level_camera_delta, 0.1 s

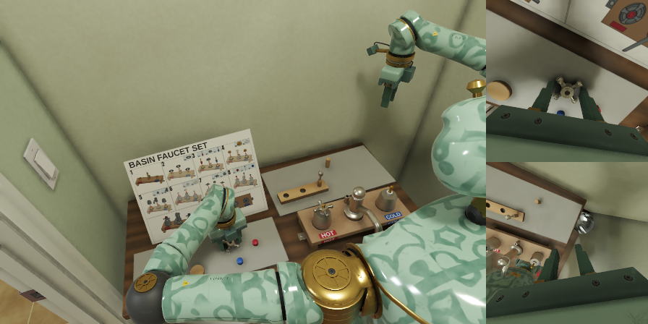R 389 535 771, 1 100 0, 65 -1 76, 32. L -122 802 471, 0 100 0, 90 0 44, 48. Base. Camera 1675, -7 70 71, 99 10 0

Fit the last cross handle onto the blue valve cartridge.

R500500500 L500500500500500500473 B500500500
